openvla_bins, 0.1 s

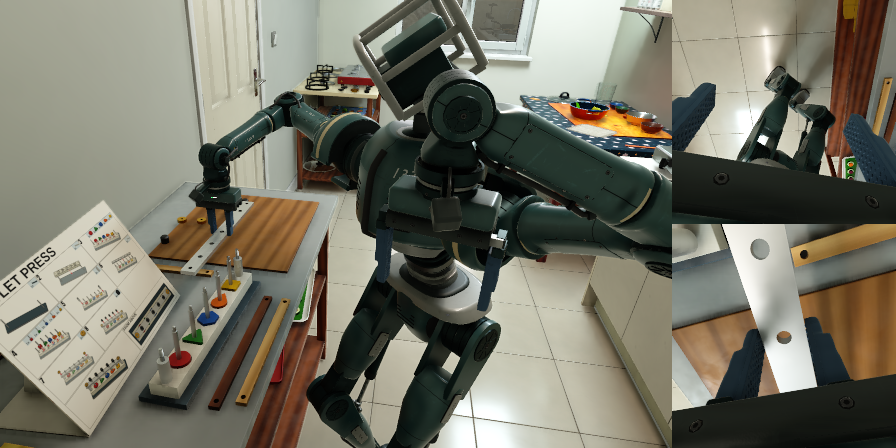R -310 16 1276, -2 89 46, -98 -11 17, 36. L 113 70 551, -2 88 47, -90 -22 37, 110. Base. Camera 740, 3 -88 -47

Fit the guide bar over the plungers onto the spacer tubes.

127 132 109 129 128 128 0 128 128 128 128 128 128 255 128 128 128
